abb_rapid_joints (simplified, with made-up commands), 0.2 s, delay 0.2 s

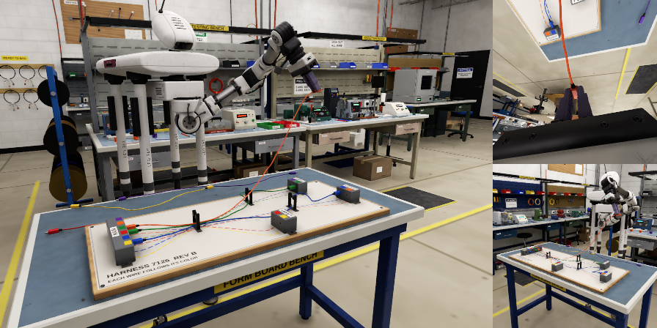R joints -65 119 69 86 95 104 85, 775 210 407, 34 44 -83, -92 34 -21, 11. Torso joints 613. Base. Camera 1488 -805 437, -71 66 -25, 68 73 -1
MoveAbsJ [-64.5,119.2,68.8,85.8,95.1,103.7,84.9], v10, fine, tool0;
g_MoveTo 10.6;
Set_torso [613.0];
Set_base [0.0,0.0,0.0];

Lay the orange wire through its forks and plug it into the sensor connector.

MoveAbsJ [-53.6,115.9,78.3,69.9,101.5,96.2,92.1], v400, fine, tool0;
g_MoveTo 0.0;
Set_base [0.0,0.1,0.0];
